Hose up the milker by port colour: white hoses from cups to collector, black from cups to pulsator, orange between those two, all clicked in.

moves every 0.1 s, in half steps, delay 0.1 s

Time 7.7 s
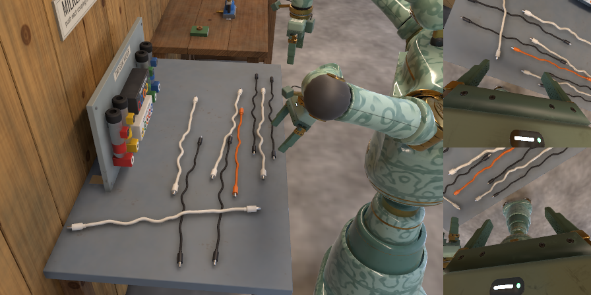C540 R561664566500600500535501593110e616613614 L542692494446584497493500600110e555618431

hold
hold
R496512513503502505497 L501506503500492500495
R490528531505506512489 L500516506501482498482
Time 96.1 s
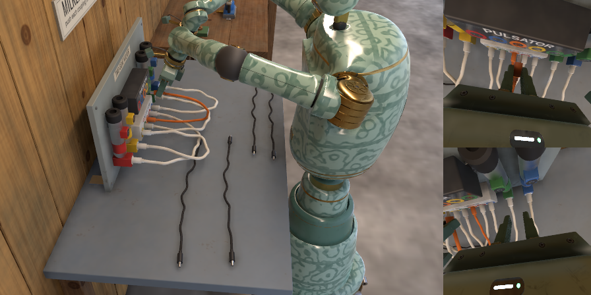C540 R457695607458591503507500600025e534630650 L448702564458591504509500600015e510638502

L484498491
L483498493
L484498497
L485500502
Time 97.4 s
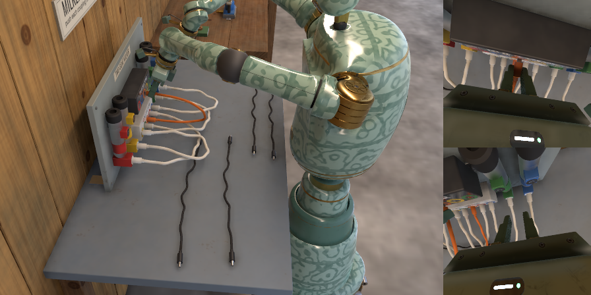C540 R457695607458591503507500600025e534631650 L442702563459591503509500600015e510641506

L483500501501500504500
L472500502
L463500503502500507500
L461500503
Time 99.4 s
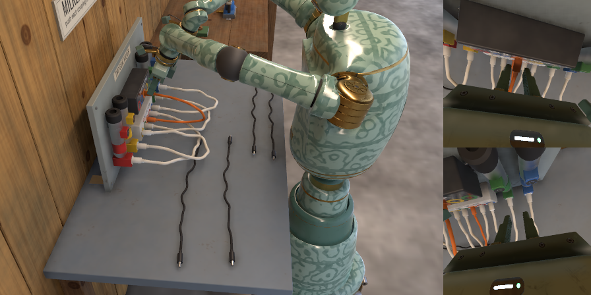C540 R457695607458591504508500600025e534630650 L443696562458591504508499600025e510635501

R528494519501538498500 L528474423500476500500
R534492525501550498500 L525490399501468498500
R537490528499556497500 L525496386499462496500e498468413
R541492530499558497500 L526498384499460496500e501474416
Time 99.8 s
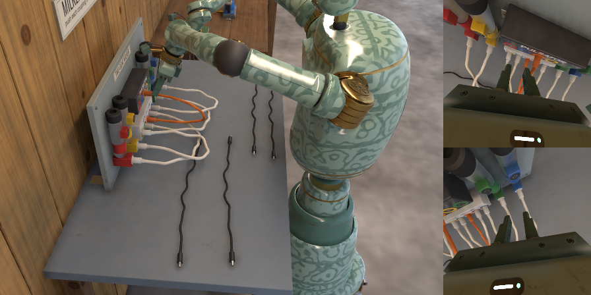C540 R463694611462591515537500593025e536628651 L448692545458591496489499599025e509626484

R541492530501558498500 L525500386499462497500e507476418
R542492528501556498500 L525500386499462497500e510480421
R542492528499556497500 L526502384499462497500
R542492528499558497500 L526500384501460498500
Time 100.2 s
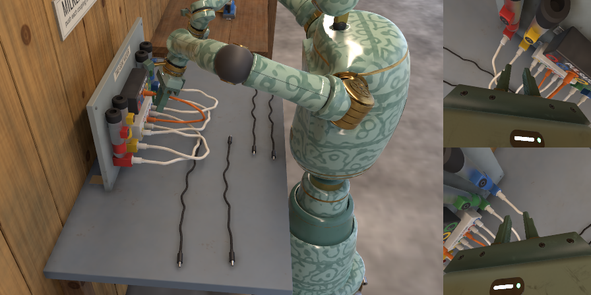C540 R470693617471592527568500573025e537626651 L453692524461591486466500594025e510622471

R542494528499558497500 L525500386501460498500
R540492525498556499500 L525500388499462496500
R539498523498552499500 L527506389499462496500
R535508522498546499500 L525514393501462498500
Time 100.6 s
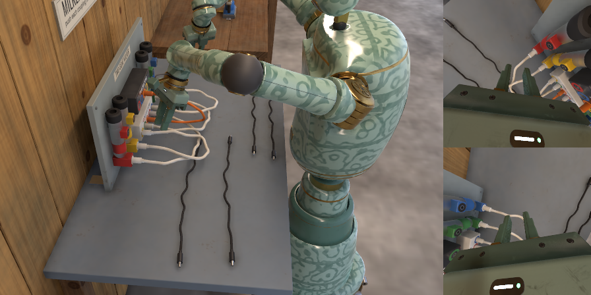C540 R480691623487593535594500534025e539624652 L458692497469592476439499579025e516619452

R530520518500538500500 L525524395501464498500
R525530514501532498500 L523532400501466498500
R520542510499524497500 L524544405501466498500
R514550509498518499500 L522554409500468500500e517538447
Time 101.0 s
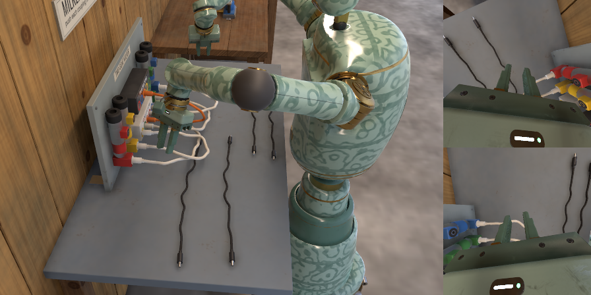C540 R486697627498593537600500507025e539628653 L463698475477593470420499560025e521623438

R509560505500512500500 L522562410500470500500e518552443
R506566502500506500500 L521566412501470498500e517562447
R504570501499504502500 L521570412501470498500
R506570502499504502500 L521572414500470500500
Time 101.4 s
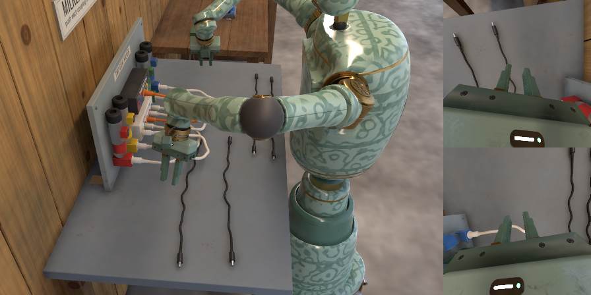C540 R487708628501593537600499500025e537633654 L467709459484593467410500543025e524632429

R506570502500504500500 L520570416500470500500e525556460
R506570502500504500500 L521570414500470500500e527556462
R504568501500506500500 L520568416500472500500
R504562501 L518562424502474501500
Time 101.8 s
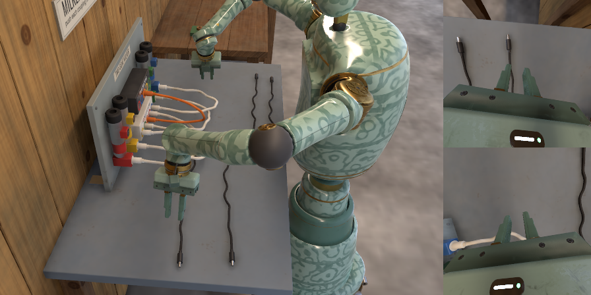C540 R488725628502593537600500496025e534643653 L472727438493593464402500519025e530645419

R506548502497502501500 L515550444502480501500
R502530501497502501500 L509530463500488500500
L505512483
R502504501 L504502495500498500500
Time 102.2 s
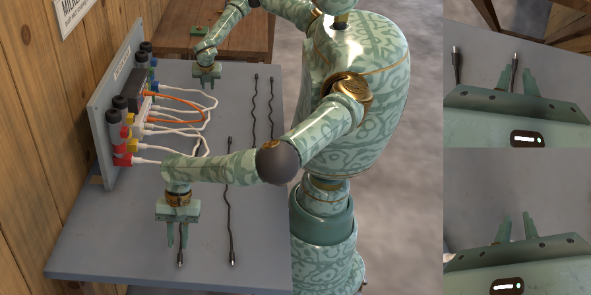C540 R489734629503593536600500493025e533648652 L475736427498593464400500507025e532649417

L500498500
L499498502
hold
hold
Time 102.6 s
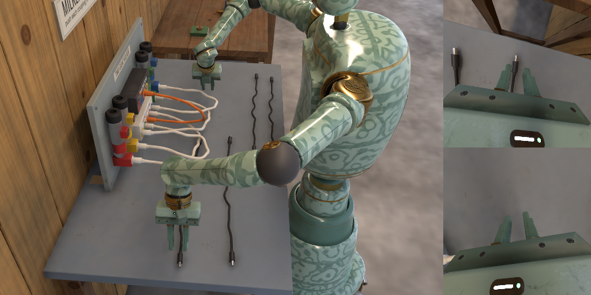C540 R489735629503593536600500493025e533648653 L475736427498593464400500506025e532649417

L503512499500492500500
L504524499500486500500
L503530499500488500500
L500530500500492500500
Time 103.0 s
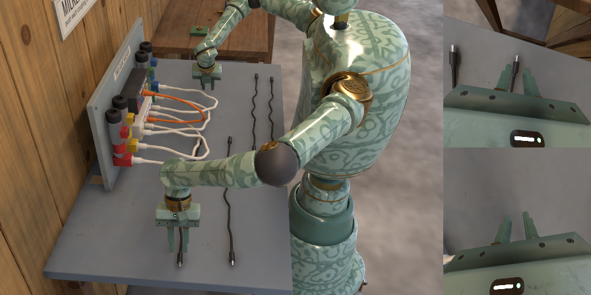C540 R489735629503593536600500493025e533648653 L475740427500593464400500500025e530652418

L502532501
L502528501
L500520500
L500512500
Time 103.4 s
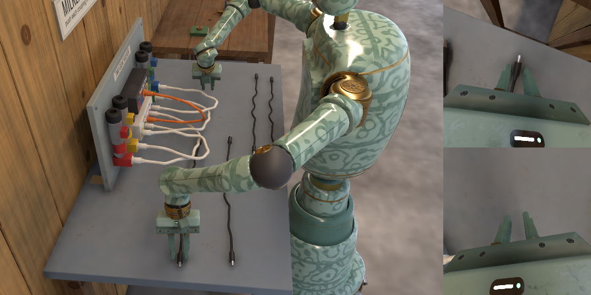C540 R489735629503593536600500493025e533648653 L475746427501593464400501498025e529655419

L502506501
hold
L502506501500500500500
hold
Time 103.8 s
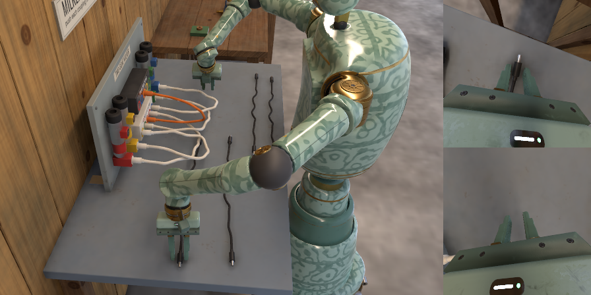C540 R489735629503593536600500493025e533648653 L475746427501593464400500498025e529655419

hold
L502506501500500500475
hold
L500506500
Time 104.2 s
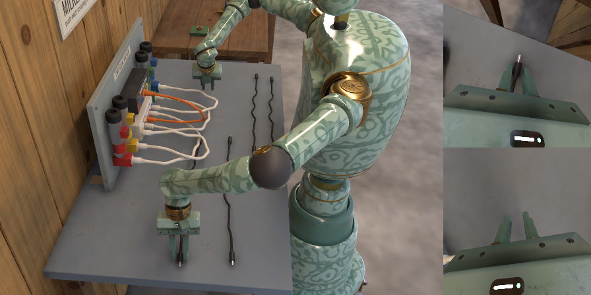C540 R489735629503593536600500493025e533648653 L475746427501593463400500497014e529655420

hold
L500504500
L500490500
L501476504
R501498503 L504472528
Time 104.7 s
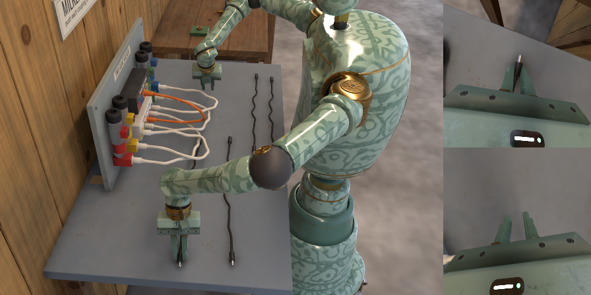C540 R489735629503593536600500493025e533648653 L475746427501593464400500497014e529655419

R503498505 L506480554
R504500508 L506490573
R504500508 L506496580
R504500508 L510498583
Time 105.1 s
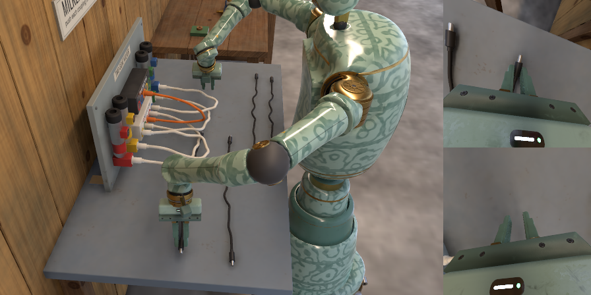C540 R489735630503593536600500493025e534648653 L476742439501593464400500498014e525652423

R504498508 L510498583
R504498508 L509498585
R504500508 L507500584
R504500508 L508500582
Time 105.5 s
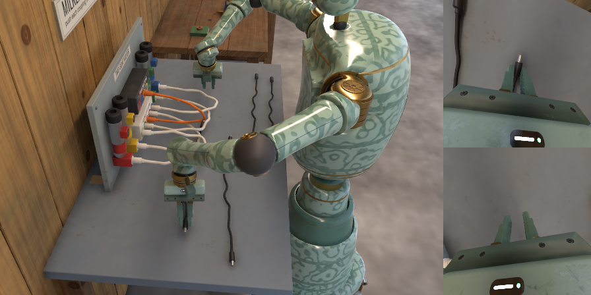C540 R490734631503593536600500493025e535648654 L478742457501593464400500497014e518653432

R504500508 L508498582
R505498506 L508498582
R505500506 L507500584
R504500508 L507500584
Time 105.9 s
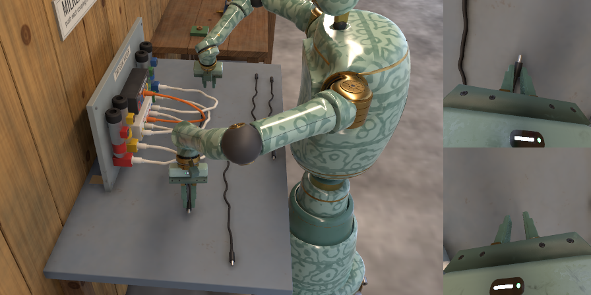C540 R491734633503593536600500493025e536648655 L479742474501593464400500497014e512654443

R504500508 L508498582
R504498508 L508498582
R502498507 L510500583
R502500507 L508500580
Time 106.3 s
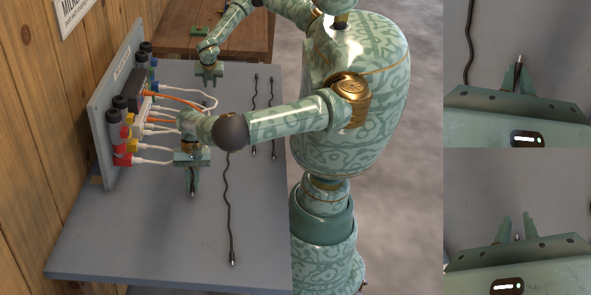C540 R491734634503593536600500493025e537647656 L481742492501593464400500497014e507656456

R503500505 L506498573
R503498503 L504498554
R503498503 L504500535
L503500518
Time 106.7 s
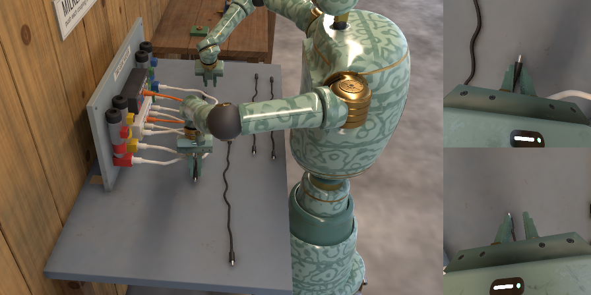C540 R491734635503593536600500493025e538647657 L482742506501593464400500497014e505658466

hold
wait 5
L501500498
hold
hold
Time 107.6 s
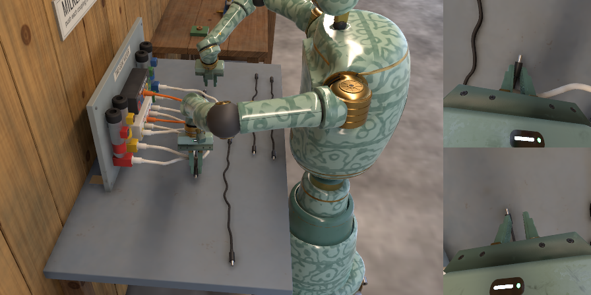C540 R492734636503593536600500493025e538647657 L482742507501593464400500497014e505658466

L500498500
R500500500
R494502498
R489508496
R478516495
R473522494
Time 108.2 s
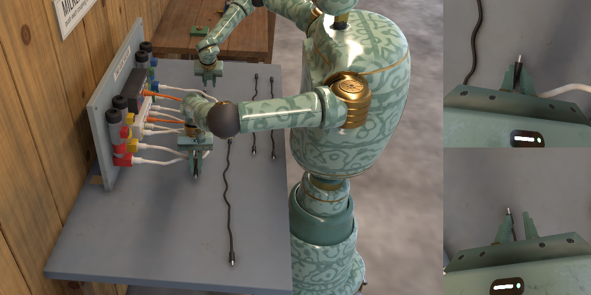C540 R490736635503593536600500493025e535649655 L482742507501593464400500497014e505658466

R477526495
R484528497
R492530500
R498528499
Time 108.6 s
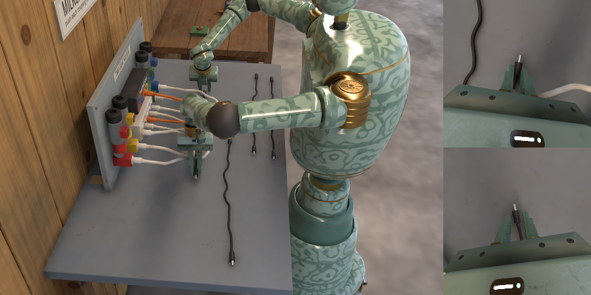C540 R485742634503593536600499493025e532653652 L482742507501593464400500497014e505658466

R503522499
R500514500
hold
hold
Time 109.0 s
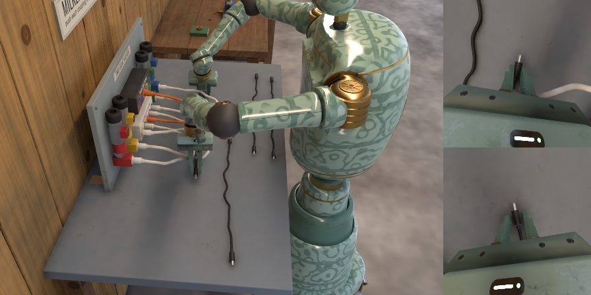C540 R485745634503593536600500493025e531655651 L482742507501593464400500497014e505658466

hold
R500504500500498500475
hold
hold
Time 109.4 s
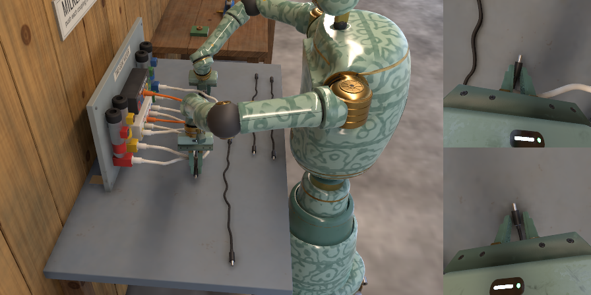C540 R485745634502593536600500494014e531655651 L482742507501593464400500497014e505658466

hold
R502502501
R502490501
R508476500 L506498500
R532466498 L532494498
R563468495 L563492495
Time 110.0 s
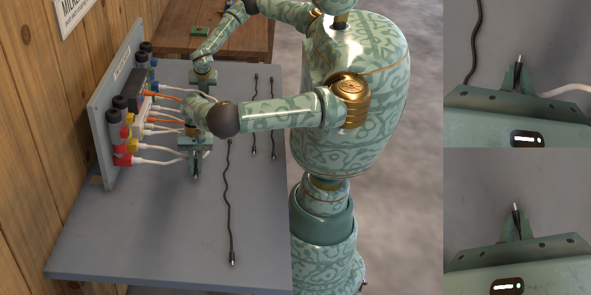C540 R485744634502593536600500494014e532653652 L482742507501593464400500497014e505658466

R588474494 L588488492
R599478493 L597482491
R584460493 L582462492499502497500
R557436491501496498500 L557438493499506497500
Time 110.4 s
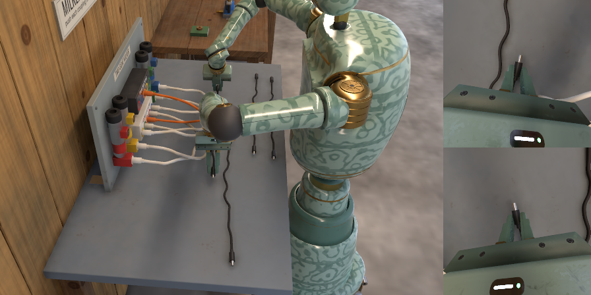C540 R504737633502593536600500494014e544648662 L501738506500594465400499498014e506654460

R512416483501480498500 L509416492499522497500
R470404474501464498500 L466404489498538499500
R446398464501454498500 L440398492500548500500e514418481
R442398459501452498500 L434398496500552500500
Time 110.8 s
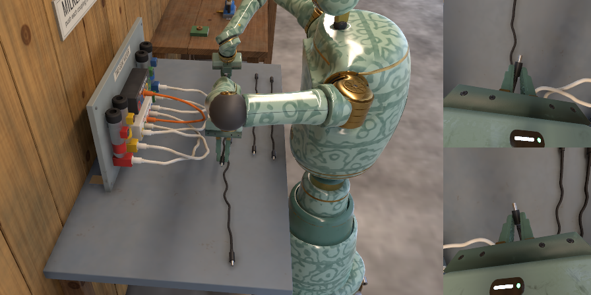C540 R504719629496593535599500513014e546637662 L500720504493593465402500518014e508639456

R440400452500450500500 L435398500500554500500
R440404450500452500500 L437404507500552500500
R440418443500452500500 L438418512500552500500
R440432437500450500500 L436432516500554500500
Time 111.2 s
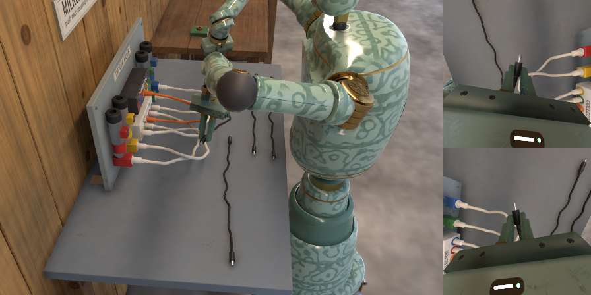C540 R493700620485593533590499543014e543629657 L488702505482594469413500550014e511627454

R439454433500450500500 L435452521500554500500
R440470431499450502500 L437468526499554502500
R440482424497448501500 L438482531499554502500
R439490420498448499500 L439490535502556501500
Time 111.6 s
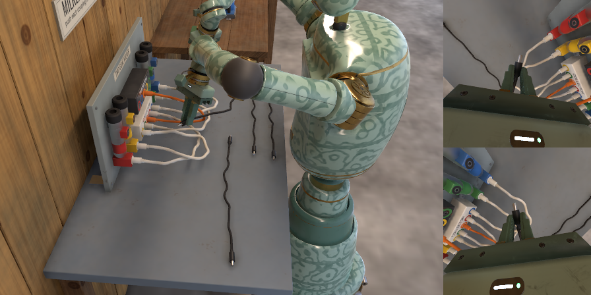C540 R478689604473593524565499576014e534622646 L473690510471593479443500582014e513621456

R438498416498450499500 L439498540502554501500
R438506409499450502500 L442504545502554501500
R439512407499450502500 L443512549502554501500
R440520410497452501500 L445518548500552500500
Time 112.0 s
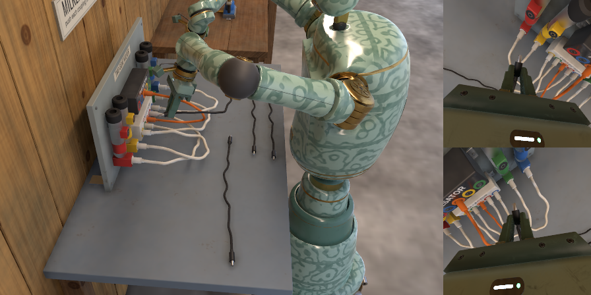C540 R465689586467593513533499594014e525624634 L460690518465594493480500598014e511625460

R446526426497462501500 L451526541500542500500
R455532448500472500500 L459530531501530503500
R465536472500484500500 L469536520501518503500
R474538490 L476538509
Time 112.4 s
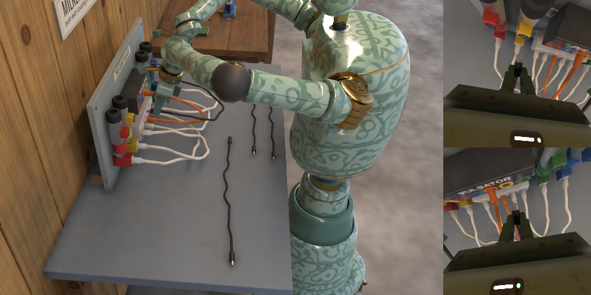C540 R455694572465594504509499600014e519628625 L450695526464593502506500600014e508630464

R483532501 L484530503
R491520501499500502500 L489518501
R497508501 L496508501
hold
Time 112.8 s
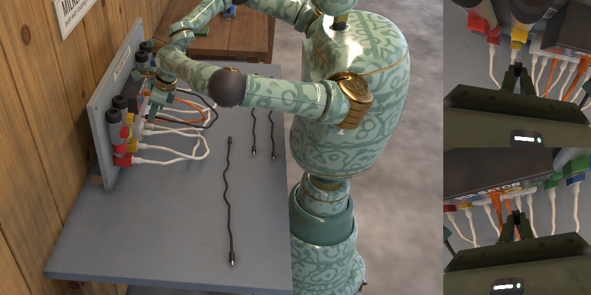C540 R450700571465593503507499600014e516633622 L446701527464593503509500600014e506635467

hold
hold
hold
R497500501 L499500496
R491500503 L495500494
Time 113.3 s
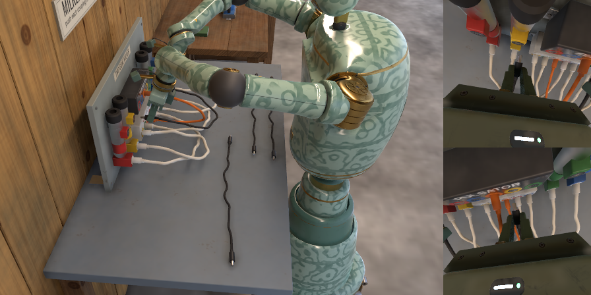C540 R450700571464593503507499600014e516634623 L446702527464593503509500600014e506635467

R486500504 L488500490
R484502505 L485500489
R482502505 L483500493
R482500503 L484498497
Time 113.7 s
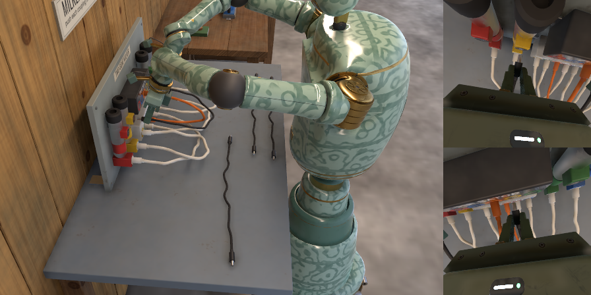C540 R446701572464593503507499600014e516635621 L443702525464593503509500600014e506636467

R485498502 L485498500
R485498500 L485498502
R489498501 L489498503
R489500501 L492498500
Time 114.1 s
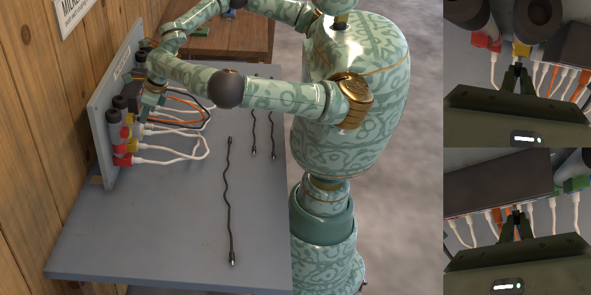C540 R444701573465593503507499600014e515636619 L440702525464593503509500600014e506637469

R491500501 L492498500
hold
hold
hold
R487500502
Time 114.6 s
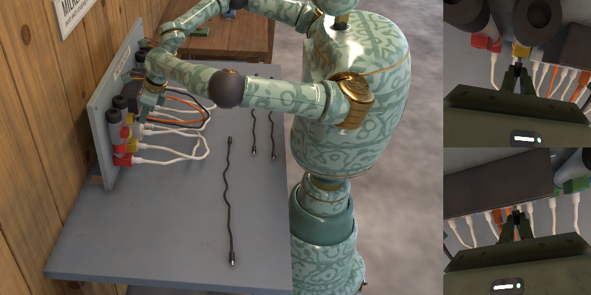C540 R443701573465594503507499600014e515636619 L440702525465594503509500600014e506637470

R479500502
R470500503501500504500
R463502503500500508500
R461502504
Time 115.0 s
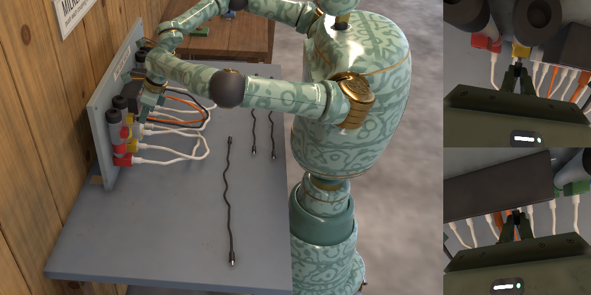C540 R441701573466594503507500600014e514637617 L440702525464593503509500600014e506638470

R461502504
R470502503 L487498502
R476500503 L480498502501500503500
R484500503500498506500 L470500503
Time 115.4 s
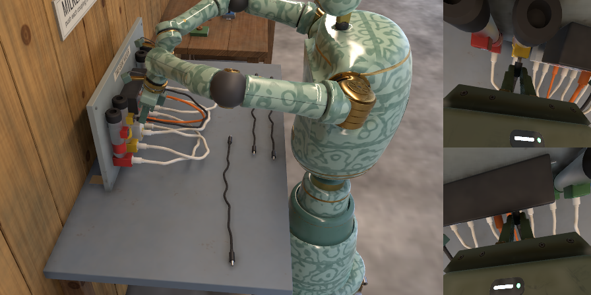C540 R441701573465594503507500600014e514637616 L439702525465594503508500600014e505638471

R491500501501498504500 L462500501
R498500499 L462500501502502507500
R501500498499500502500 L462500501
L471500499
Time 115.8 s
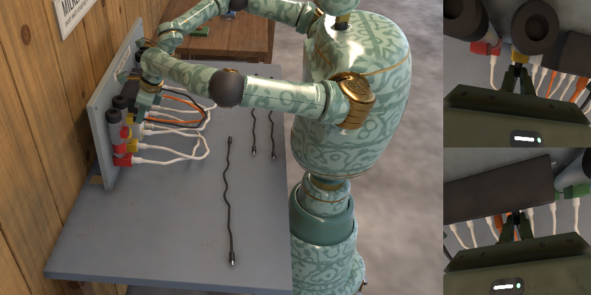C540 R441701573463593503507499600014e514637617 L437702525466594503508500600014e505639473

R501498498 L480500498500500508500
L490498497500500506500
L499498497
L501498498
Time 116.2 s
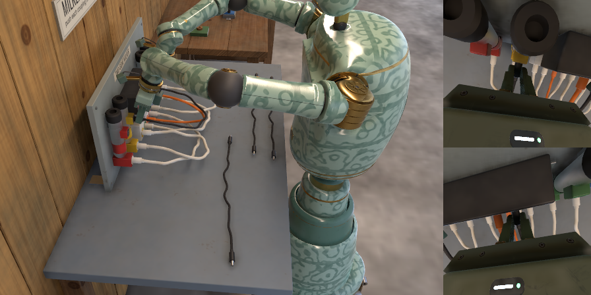C540 R441701573464593503507500600014e514637618 L437702525466594503508500600014e505638472

hold
R502498501500500500500 L500498500499500502500
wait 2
R504498501500500500510 L503496499500500500510
L504496499
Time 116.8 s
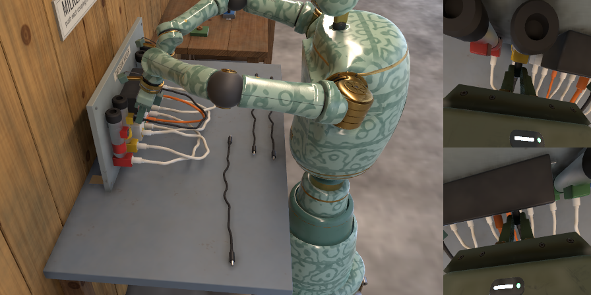C540 R441701573464593503507500600014e514636618 L437702525465593503509500600014e505638471

R506496500 L506494500
R507492498 L506494500
R511478499 L513480498
R521462498500502500500 L520462496
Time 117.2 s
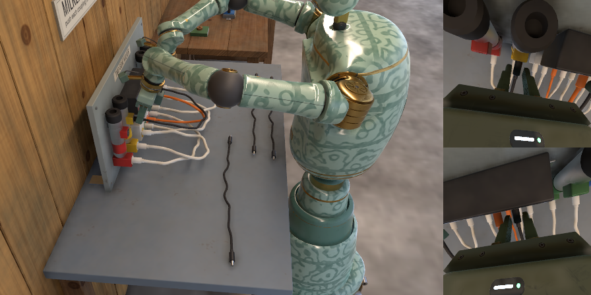C540 R442700573464593503507500600024e515635619 L438701525465593503508500600024e506636470

R537454495500510500500 L532454485500494500500
R552458493500522500500 L541458469500486500500
R566474489500538500500 L547476450500474500500
R574490484500550500500 L548492435500466500500
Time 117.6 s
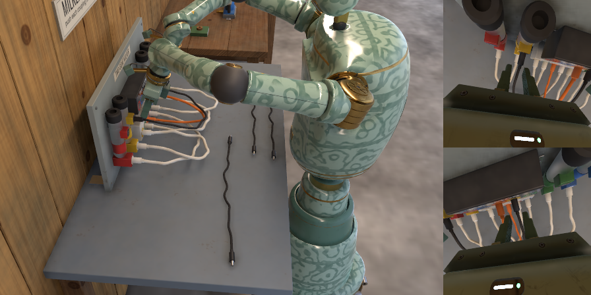C540 R451691572464593506518500598024e518627621 L445692521464593501501500600024e509629462

R579498483501556498500 L549500430498464499500
R581498483501558498500 L549498430498464499500
R581498483500558500500 L549498430500464500500
R583498482502558501500e497490476 L550500428501462498500e526492445
